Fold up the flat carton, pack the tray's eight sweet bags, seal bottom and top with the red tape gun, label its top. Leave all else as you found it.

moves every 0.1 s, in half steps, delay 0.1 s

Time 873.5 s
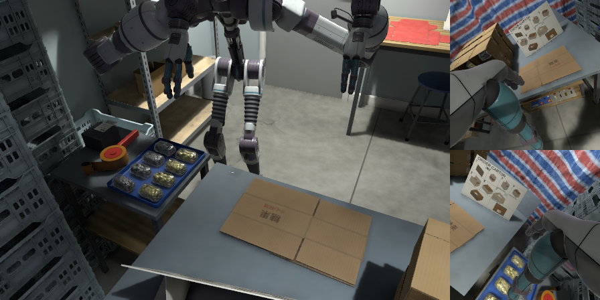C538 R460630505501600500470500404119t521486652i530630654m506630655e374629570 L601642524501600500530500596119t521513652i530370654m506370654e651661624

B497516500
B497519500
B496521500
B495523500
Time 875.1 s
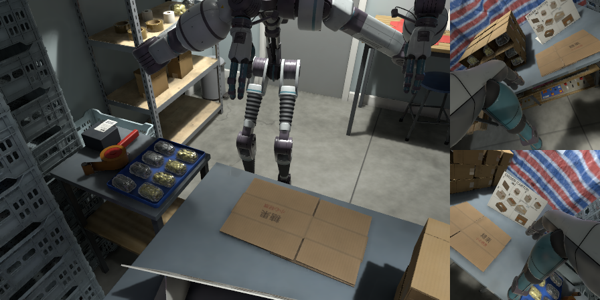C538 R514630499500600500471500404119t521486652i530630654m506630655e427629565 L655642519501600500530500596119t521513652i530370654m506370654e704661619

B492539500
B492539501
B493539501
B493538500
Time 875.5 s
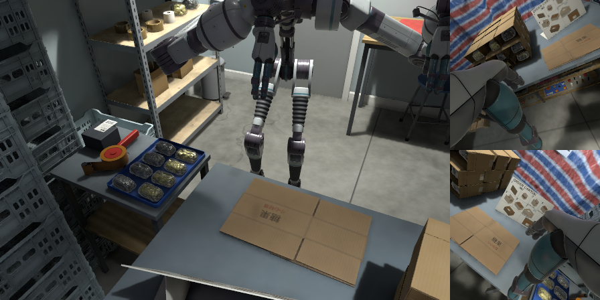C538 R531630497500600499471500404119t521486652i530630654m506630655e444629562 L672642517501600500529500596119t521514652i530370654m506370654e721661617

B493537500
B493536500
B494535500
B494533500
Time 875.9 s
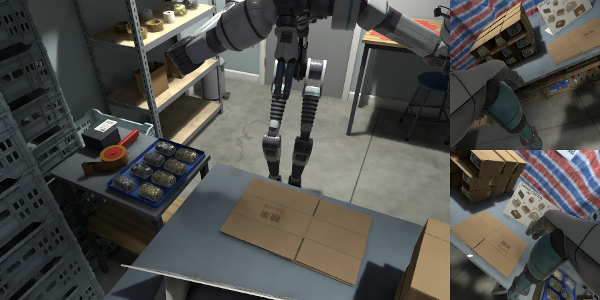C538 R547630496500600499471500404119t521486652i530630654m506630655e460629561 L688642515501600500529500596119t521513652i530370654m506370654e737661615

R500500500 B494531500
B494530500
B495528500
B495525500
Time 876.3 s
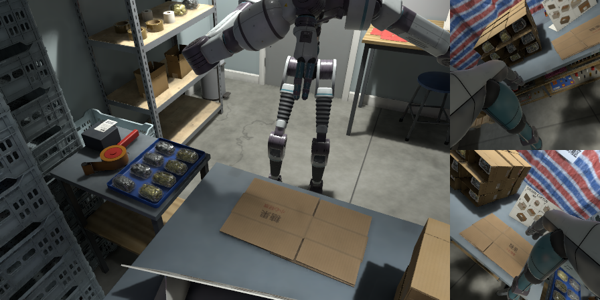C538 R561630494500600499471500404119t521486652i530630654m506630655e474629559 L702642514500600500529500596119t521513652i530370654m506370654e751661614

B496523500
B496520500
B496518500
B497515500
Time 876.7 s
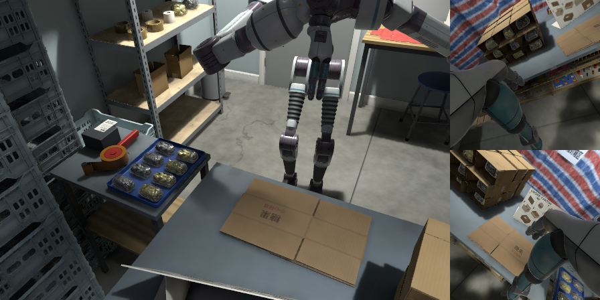C538 R570630493500600500471500404119t521486652i530630654m506630655e483629558 L711643513500600500529500596119t521513652i530370654m506370654e760661613

B498513500
B498510501
B499507500
hold
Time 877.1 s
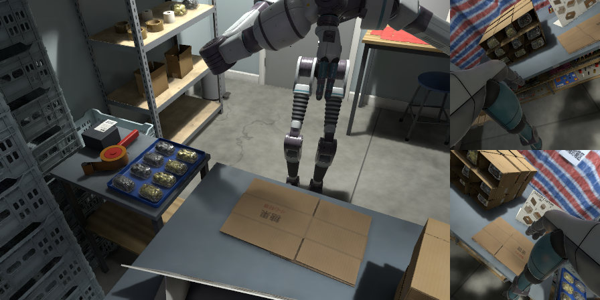C538 R575630493500600500471500404119t521486652i530630654m506630655e488629558 L716643512500600500529500596119t521513652i530370654m506370654e764661613

hold
hold
Lt503499501i500498499
Lt534478503i501492497m500492499
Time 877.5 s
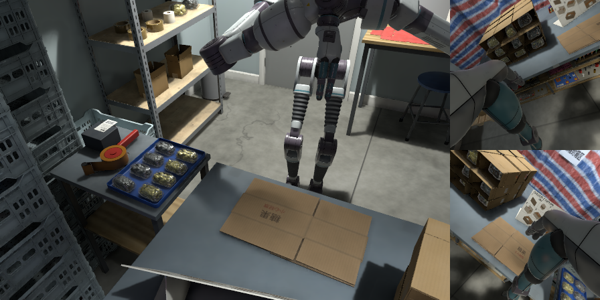C538 R574630493500600499471500404119t521486652i530630654m506630655e488629558 L715642512501600500529500596119t522513652i530370654m506370654e764661612

Lt566442491i504473486m500476495
Lt569408467i506464477m500454483
Lt531393445i506466474m501458480
Lt489414449i504480482m501474484
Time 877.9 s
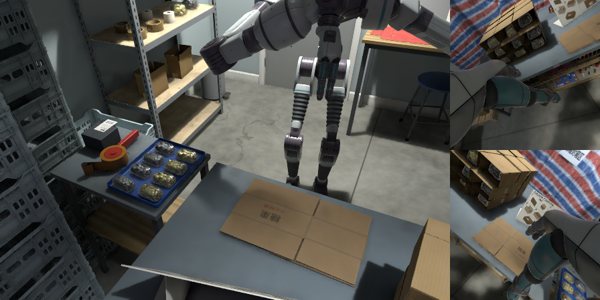C538 R575630493500600500471500404119t521486652i530630654m506630655e488629558 L716642512501600500529500596072t602423623i535336634m506326640e764661612

Lt474451470i502489489m500486487
Lt480480488i501494494m500491491
Lt489492496i501495494
hold
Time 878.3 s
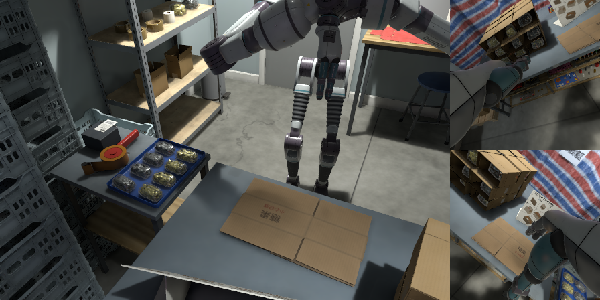C538 R575630493500600499471500404119t521486652i530630654m506630655e488629558 L716642512501600500529500596035t576374592i537326624m506311627e764661612

Li500497496e487520485
Lt501500500e477536474
Le476536471
Lt499500500e476534471
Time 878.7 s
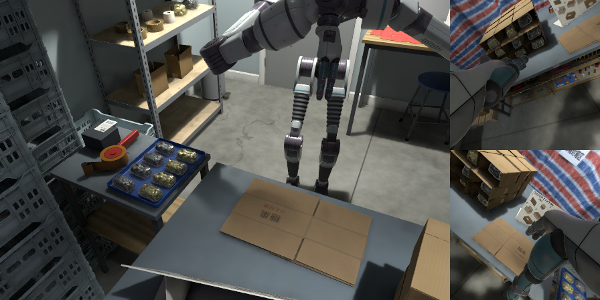C538 R575630493500600499471500404119t521486652i530630654m506630655e488629558 L716642512500600500529500596036t575373592i537323620m506311626e761667608

Lt496499500e474534470
Le473532469
Lt494497500e474528472
L500500500t497498500
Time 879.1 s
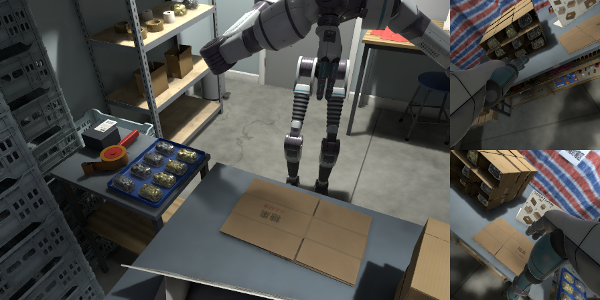C538 R575629493500600499471500404119t521486652i530630654m506630655e488629558 L716642512500600499529500596035t573372592i537323620m506311626e755674602

Lt497499500
Lt501500500
hold
Lt501500500
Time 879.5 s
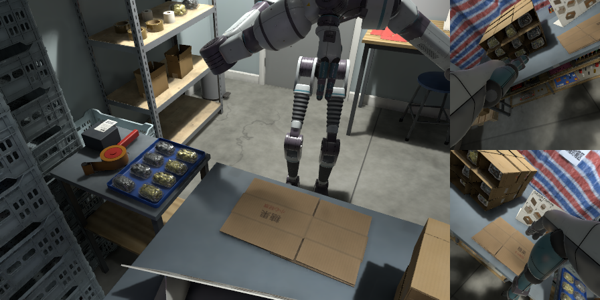C538 R575630493500600499471500404119t521486652i530630654m506630655e488629558 L716642512501600500529500596036t574372592i537323620m506311626e754674601

hold
R492516498497502501500t500502501i500498501m500497500e482492509 L503502484t499500500e510488503
R469556496494504504500t500506501i500494501m500494500e442470538 L516506443500502500500t501500500e540448510
R446588492491506505500t500509501i500491501m500491500e416456559 L506516419500506500500t498499500e544436501
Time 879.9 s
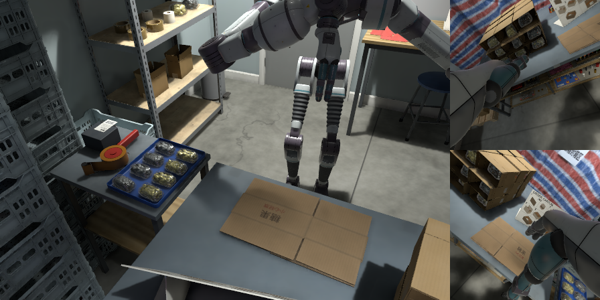C538 R572635492499600497469497405117t521489653i530626655m506627654e482626561 L717643507501600500530500595036t574373592i537323620m506311626e758669602

R438600490488506503500t500510501i500490500m500490500e425484564 L461534424496514500500e520462485
R436604489488506503500t500510500i500490500m500489500e445528560 L419552437494518499500e502490477
R437604492488508503500t500510500i500490500m500489500e458550560 L403558442494520499500t501500500e498494472
R440600491488508503500t500511500i500490500m500489500e464548556 L402556446493522501500
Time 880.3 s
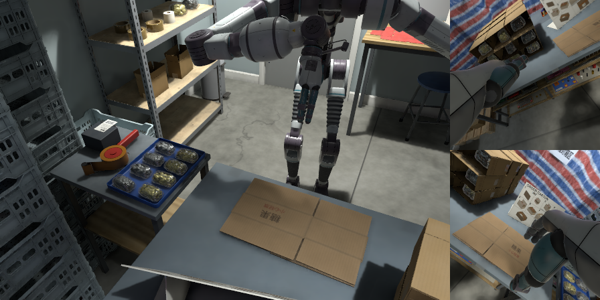C538 R558657490495599489465488407091t522502653i530613655m506614654e470629574 L703653492501600499542501591035t574372592i537323620m506311626e761662597

R446594492488506506500t500511500i500490500m500489500e470550552 L406554450492522503500
R448592493488506506500t500511500i500490500m500489500e479560552 L410554452492520503500
R446594492487506505500t500510500i500490500m500489500e480556555 L407554449493520501500t498499500
R442602492488508503500t500503500i500496500m500495500e480550555 L402558446495522502500e479500441
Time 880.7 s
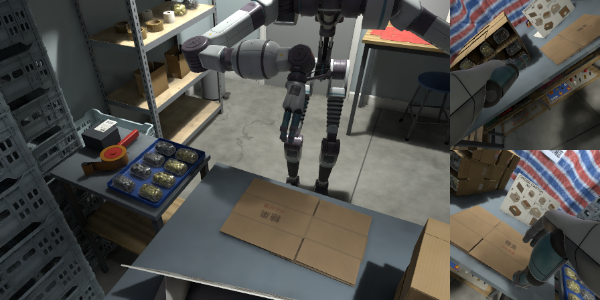C538 R546678488490598481461479410064t522515653i530600655m506600655e465640586 L683665481501600495555504583036t576373591i537323620m506311626e761658587

R440604491487508505500t500502500i500496500m500496500e482544551 L398560444494522504500e464522436
R441604489487506505500t500502500e486540549 L395560445492522503500t500500501e449540435
R441604489487506505500t500499500i500499500m500499500e489540546 L397560446492522503500e435552436
R444594491487506505500t500506499i500495499m500498499e494538539 L397558446494522504500e427556436
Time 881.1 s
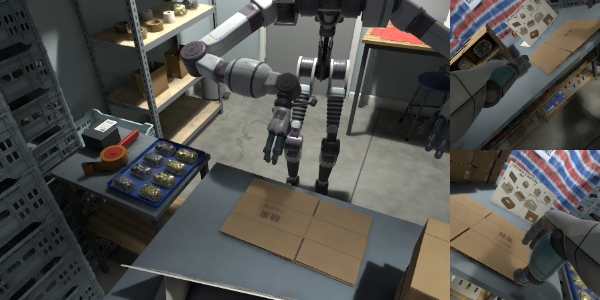C538 R533700485486595473457469415059t522518653i530597655m506596655e462649596 L661677470499600492568507573037t576373592i537323620m506311626e750664572

R467560495492504503500t500501500i500499500m499500500 L397560446495522502500t498499500e420556440
R487520498t500503500i500498500m500499500 L397560446493522501500e417552442
Rt500499500i500502500m500501500 L397558446493522501500e415548446
L399560447493522501500t500500499
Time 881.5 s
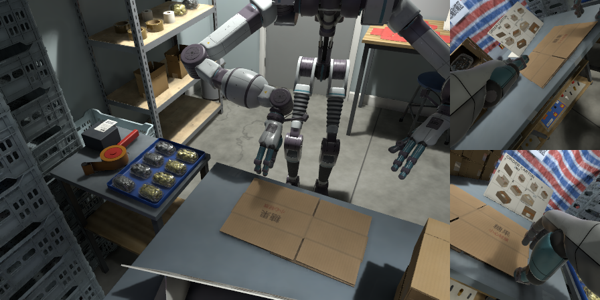C538 R529708484484594470456466417055t522520653i530595655m506596654e461652599 L639690458498599489579508560036t575373592i537323620m506311626e732675558

L397558446493522501500t501500500
L397558446493522501500t498499500
L397558446493522501500
L397560446495522502500
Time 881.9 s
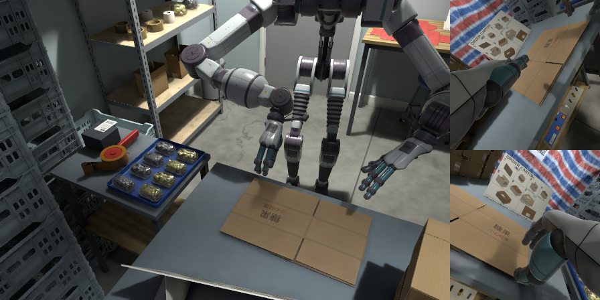C538 R529708484484594470456466417057t522519653i530596654m506596654e461652599 L617703446496599486588510546035t574372592i537323620m506311626e713681547

L397560446495522502500t501500500
L397558446492522503500t499500500
L397558446493522501500
L404554451493520501500t496499500
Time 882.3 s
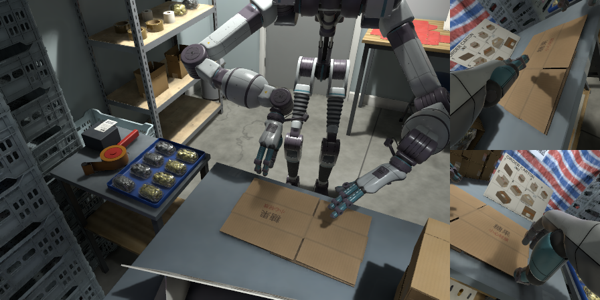C538 R529708484484594470456466417057t522519653i530596654m506596654e461652599 L595716434492599485595512530036t575373591i537323620m506311626e691683537

L439532471495514502500t498499500
L478510490t497499500
L498498499497500501500t499499500
L501498503
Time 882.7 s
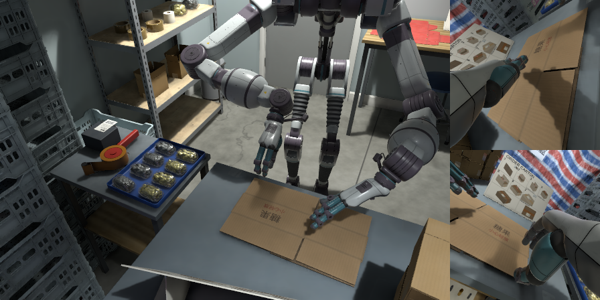C538 R528708484484594470456466417057t522519653i530596654m506596654e461652599 L588720430491598483596513524035t572372592i537323620m506311626e683682533

hold
R493504492 L499502497t500501500
R470512452 L504514497t501501500
R445518411e511494477 L509526500t500500501
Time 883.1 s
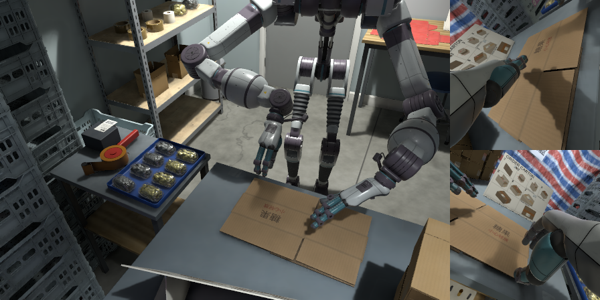C538 R526709480484594470456466417057t522519653i530596654m506596654e462652598 L588721430491598483596513524035t572372592i537323620m506311626e683682534

R434522393t500501500e514490467 L512534499
R434524393e519496465 L510532498t499499500
R445526411e519500469 L509532500
R460528436e518504477 L507534499
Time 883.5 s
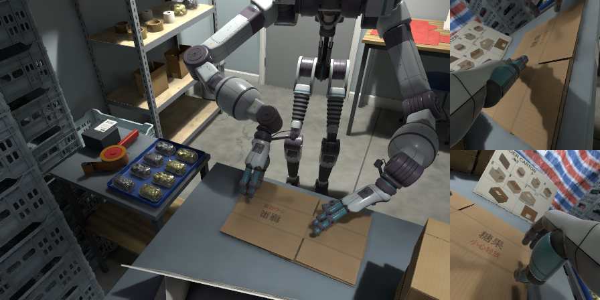C538 R512714459484594471456467416056t522520653i530596654m506596654e466651590 L590728430491598483596513524035t573372592i537323620m506311626e683684535

R478538467e514514489 L504540500
R495540493e511520501 L502538505
R512528521e500516513 L511524523t501501500
R523516544e491512524 L523514544i501501501m501501501
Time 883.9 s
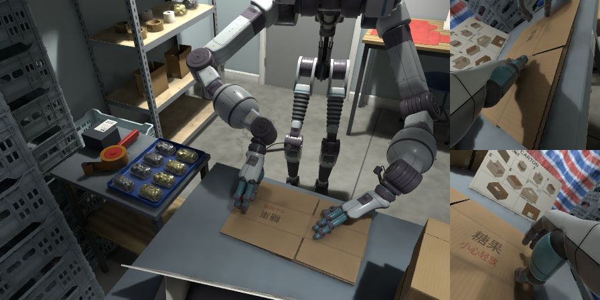C538 R510720456484594470456466417051t521525652i530596654m506596654e468653590 L591735432490598482596515525037t573372592i536321617m505308623e684687538

R529512554t500494501e487512527 L529510554t499500500
R530510557t500490501e487510527 L530508557
R529510556t500489501e490510526 L529508556i502504504m502504504
R527508551t500488501e491508522 L527506551i503504505m502504505
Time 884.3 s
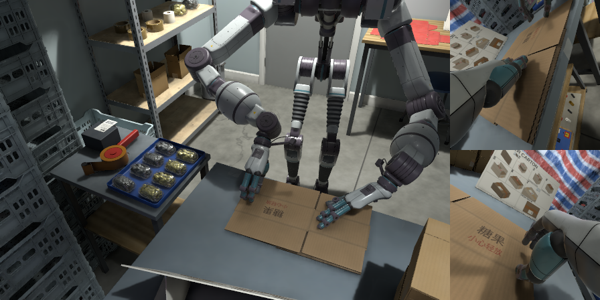C538 R517720468484594469456466417050t522526652i530596654m506596654e465655596 L597735443489598482596515525037t572372592i536321617m505308623e695691547

R518510531t499487501 L518506531i503504505m502505505
R507510512t499487501 L507508512i502504505m502504505
Li502505505m502505505
Rt499487501 Lm502504505
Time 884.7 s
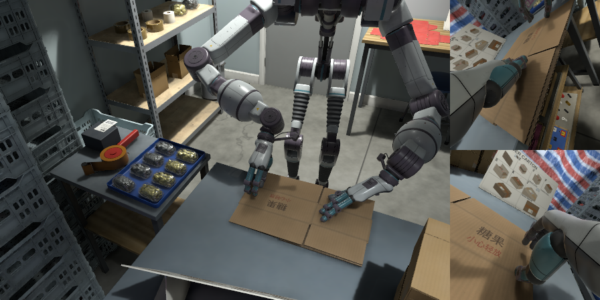C538 R519720472484594470456466417053t522523653i530596654m506596654e464655597 L600735447488598482596516525036t572372592i538322618m506310624e699692550

R500510500t499486501 L503506499501500494500i502504505
R497498492500498500500 L499498493i502504505m502504505
R493488483t499486501 L495486487
R488478479499496502500 L493478483503498495500i500504504
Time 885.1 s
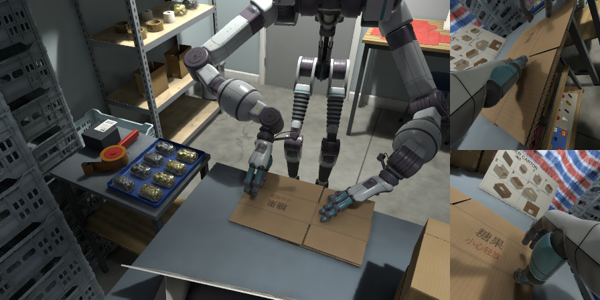C538 R518719470485594470456466417063t522513654i530596654m506596654e464654596 L599733446489598482596515525033t572372592i540325622m508312628e698691548

R493474483t499496500 L485474486m499501501
R515478519t500502500e492490503 L447480512i498498497m498498497
R542490556t500509499e491500514 L410488539i499496496m498497497
R553496574t500510499e495510520 L392496554m499497497
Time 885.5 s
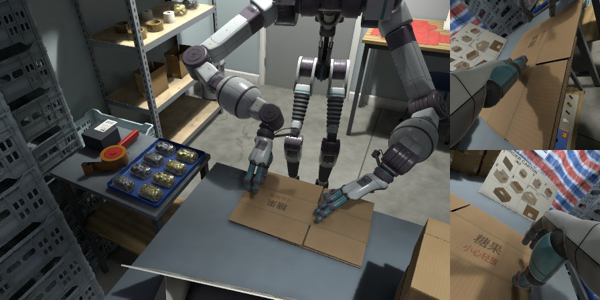C538 R521715473485594469458466416064t521512654i530596654m506596654e463653597 L589730448491598483596513526034t572372592i538324621m507312627e692691546

R554496577e498514519 L391494556
R555498575t500504500e499514515 L394498555i499500500
R556502573e501516512 L397502553
R547504563 L414508541
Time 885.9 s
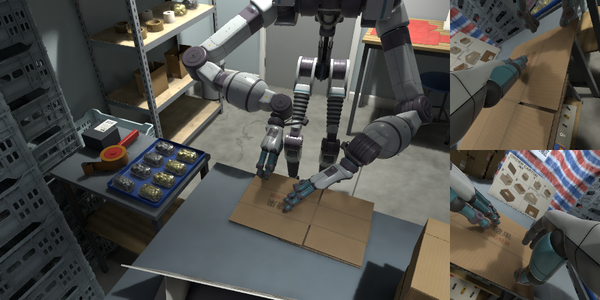C538 R533714490485594468458465416056t521519653i530596654m506596654e462656601 L565729460491598483596513527035t572372592i537323620m506310626e679696547

R536516550 L438522532
R520530527 L467538518
R506542505e509514500 L491548505
R495540487 L501532498
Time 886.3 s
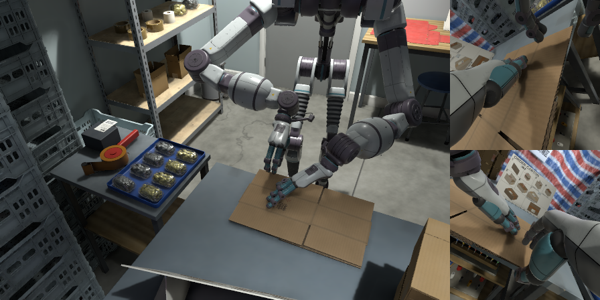C538 R538718497485594469458465416056t521520653i530596654m506596654e463660603 L557734465491598482596513527036t572372592i537323619m506310625e674698548

R490526475 L503516499
R486514473
R486506473 Li501503503m500503504
R488500474 Li501503504
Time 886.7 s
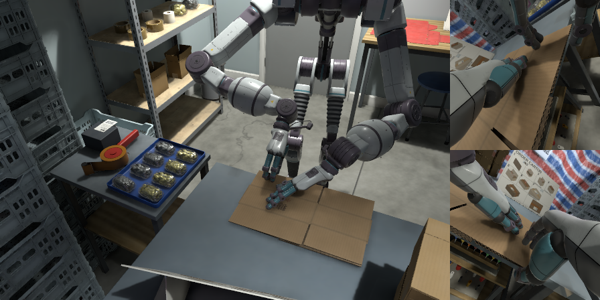C538 R536723491485594469458466416056t521520653i530596654m506596654e465661601 L556736465489598482595516526037t572372592i537321617m506308623e674699550

R489498477 Li501504504m501504504
R492490485497500501500 Li501504505m501505505
R495480491492500503500t502505500e496492498
R495474496486500506500t502508500e496494500 Li502504505m502505506
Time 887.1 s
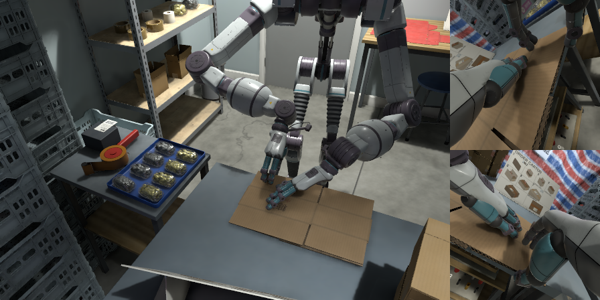C538 R534721488484593467458464417063t520513653i530596654m506596654e465660601 L556736464489598482595516527037t572372592i537321617m505309623e674699550

R497472496482500509500t503510499e498500504 Li502505505
R499472497479500512500t503512499e500506504 Li503505506m503505506
R499468497472500511500t503513499e501508507 Lm503506507
R498468499464496510500t502513499e495510520 Li503505506
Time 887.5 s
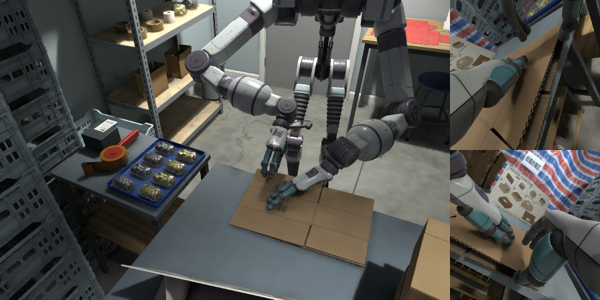C538 R534715488477586454462448423062t521514653i530596654m506596654e464660602 L556736464488598482595516528037t572372592i536321618m505309624e674700550

R495464497457492506500t503514499e489508532
R493470497456488503500t500501500e487508536 Li503505505m503506506
R490476493456484503500t499498501i500499500m500499500e486506533 L503512504502502492500m503506506
R488502488462482500500t499500501i500495500m500496500e490508531 L503512504i503505505
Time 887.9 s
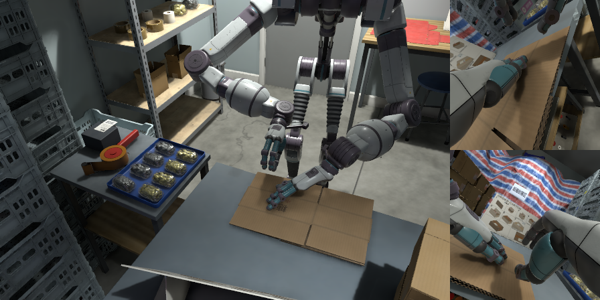C538 R533707486479566428470426440051t522524653i530596654m506596654e462662608 L556736464488598481595517528035t572372592i537323619m506310625e674700550

R487528485471480495500e496510527 Lm503506506
R490538489484486497500t499504500i500496500m500496500e501512516 Lm503506507
R495532496491494500500t499504500i500496500m500496500e506514505
R501518498i500496500m500496500
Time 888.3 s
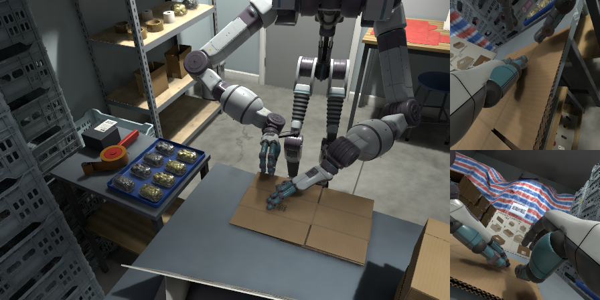C538 R531712483488556418474418449043t521528653i530590654m506591654e462664612 L556736464488598481595517528035t572372592i538323620m506311626e674700551

R502510501t500503500i500496500m500496500 L504504502
R501506503t500504500i500496500m500496500 L507464499
R500506504i500496500m500496500 L520426492501500494500i501503504
R500504504t500504500i500496500m500496500 L554426471500492500500i499499499m499499500
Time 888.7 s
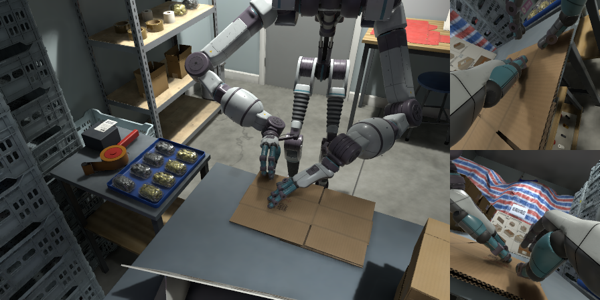C538 R531714484488555417474418449034t521532653i530585654m506586654e462665612 L558728464490598481595515528030t572372592i540327624m509316632e676698548

R503506504t500504500i500496500m500496500 L589454454500484504500i498497496m498495495
R504506502t500504500i500496500m500496500 L607472443501480507500i498497496m498496495
R504504502t500504500i500496500m500496500 L609474439500480509500m499499498
R500504504t500504500i500496500m500496500 L608476441500480509500m499500500
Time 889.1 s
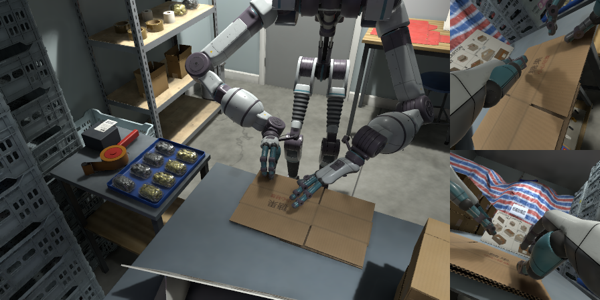C538 R532715484488555417474418449024t521536653i530580654m506581654e463666612 L579719452487597480589520540033t572372592i538324620m507314631e689695549

R500506504t500504500i500496500m500496500 L607478443499480506500m499496495
R503506504t500504500i500496500m500496500 L607474443498478508500i500499500e548492512
R503506504t500504500i500496500m500496500 L607474443498478508500e543492512
R503506504t500504500i500496500m500496500 L607478443498480508500m500501500
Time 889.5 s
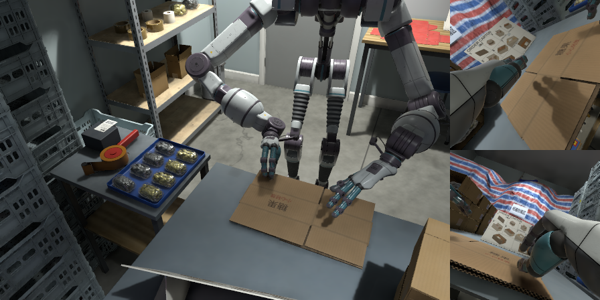C538 R532716485488555417474418449014t522541653i530575654m506576654e463667613 L603714439484596477580526554034t572372592i538322619m506314630e700693551

R501506503t500504500i500496500m500496500 L599476446498482508500
R500508504t500504500i500495500m500496500 L563488466498488504500
R500506504t500504500i500495500m500496500 L520496490m500493492
Rt500505500i500495500m500496500
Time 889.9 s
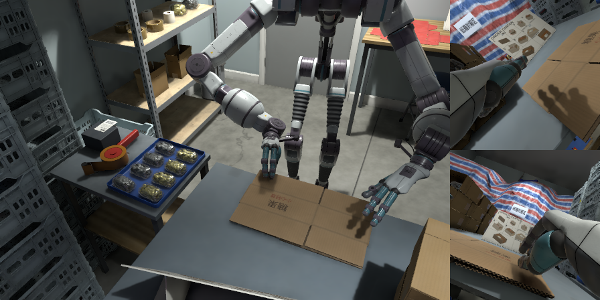C538 R533717486488555417474418449004t522546653i530570655m506571654e463667613 L617711431482595475574530560032t572372592i538322620m506317634e705691552

Rt500505500i500495500m500496500
Rt499505500m500496500
Rm500496500 Lm500501500
Rt501510497i500493498m500497499 Lm500501500
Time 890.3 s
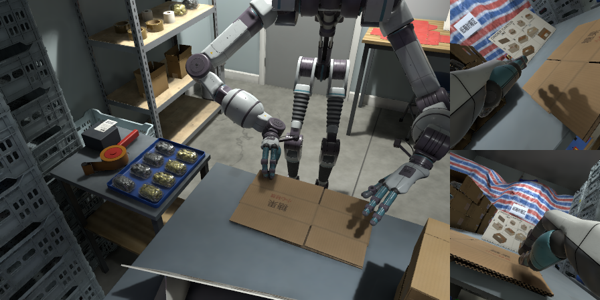C538 R533717486488555417474418449000t521550654i530566655m506566654e463667613 L616711432483595475574529560034t572372592i538322620m506314631e705691552

Rt502519493i500486495m500494498
Rt502521491i499485494m500494497 Lm500494492
Rt502515494i499488495m500497498
Rt501508497i499493497m501500500
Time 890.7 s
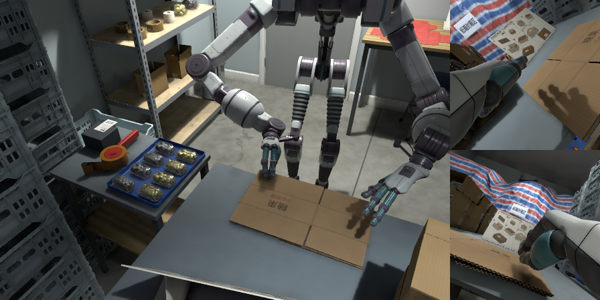C538 R532717486488555417474418449000t520553652i530565655m506562653e463667613 L616711432483595475574529560033t572372592i538322620m506315632e705691552

Rt501503499i500496499m500502501
Rt500501499i500498499m500502501 Lm500501500
R505494504504502500500t500499500i501500500m500503501 L482506509501502498500m500496495
R511476514513506500500t500488501i501511501m500512502e494486495 L441516531502510496500
R515466520521508497500t500474501i501522501m500524501e490478493 L405524550502518492500
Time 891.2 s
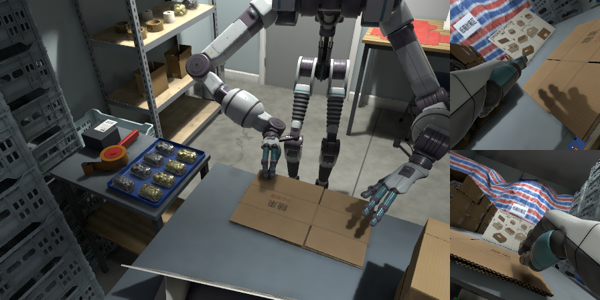C538 R533716487487557419474419447000t520551653i531566655m506566654e463666613 L613712433483596476575528559033t572372592i538322620m506316633e703692552

R515472520526508497500t500469500i500529500m500528500 L394526555500520491500
R515482516528508498500i499522499 L393528557500520491500m500501500
R512494512530508497500t501489499 L393530557502520492500
R509502509531506495500t501497500i499503499m500503500 L395528556502520492500m500496494
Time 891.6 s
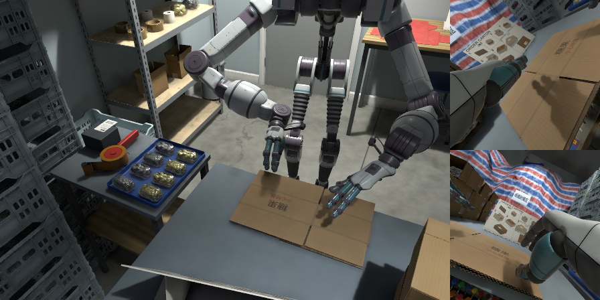C538 R536712491484572432468431435054t520520653i530595655m506595654e462663611 L590718446486597478585523547032t572372592i538322620m506316633e693695550

R507504508529506496500e500482478 L395528556503520490500
R506504510529506496500t500501500 L393526557502522492500
R506506510531506495500 L394528555502522492500
R507508508531506495500 L410534548502516492500m500501500
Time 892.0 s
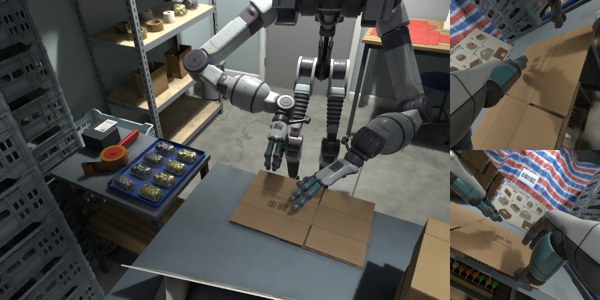C538 R538714494484585451463448423057t521519653i530597655m506596654e462660606 L567724459490598481593516533033t572372592i538322620m506314631e679696548

R506508505529506496500 L446538529502510496500m500496495
R505516503524504496500e508492475 L481548513
R503528499513502500500e505498485 L496552503
R498536495 L500544500
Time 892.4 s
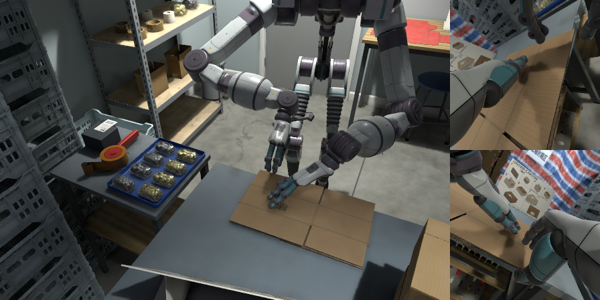C538 R539717496485594468458465416056t521520653i530597655m506596654e464659602 L557733464492598482595513527034t572372592i538322620m506314630e674698549

R492536485 L502528501m501498497
R487530476501500498500 Li500503502
R485516471 Li500503503m502504504
R487506472 Li501502501m503501499
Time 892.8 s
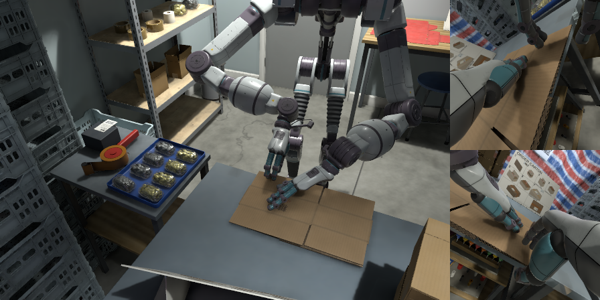C538 R537724493485594469458466416056t521519653i530597655m506596654e465661601 L557736464488597481595517527036t572372592i537322618m505310625e675700551

R486500473e501492489 Li501502502m503505503
R488500479 Lm503503501
R491498487 Li501502503m503502500
R496500494t501505500 Lm503504503
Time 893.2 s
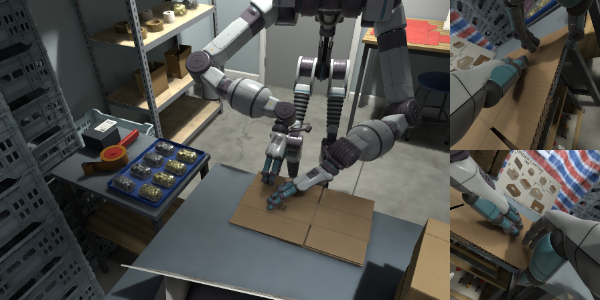C538 R535724488485594470458466416061t520515653i530597655m506596654e465660600 L557736464488598481595517528037t572372592i537321617m505309622e674700550

Rt502507500 Li501503504m503504503
Rt502508500 Li501505506m503503503
R497496496497500501500t502509500 L502510501m502503504
R495486497495498502500t503509500 Li502506506m502503505
